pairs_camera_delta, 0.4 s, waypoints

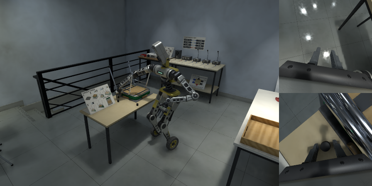R -320 58 2567, -17 72 68, 90 -17 41, 48. L 221 261 1905, -48 87 13, -44 -36 82, 34. Base. Camera 1720, 0 -92 -40

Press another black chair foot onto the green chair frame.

R: position x=+0 y=-1 z=+0 rotation rx=+0.3 ry=-0.7 rz=+0.0 grip=-48 | L: position x=+0 y=+0 z=+0 | base forward=+0 left=+0 turn_left=+0.0
